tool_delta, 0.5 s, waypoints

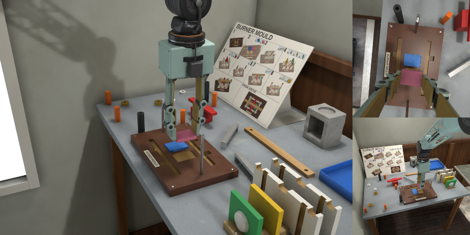R 24 463 852, -1 100 1, 92 0 40, 57. Base. Camera 571, 0 45 89, 100 0 0

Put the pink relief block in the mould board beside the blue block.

R494499544499499497488
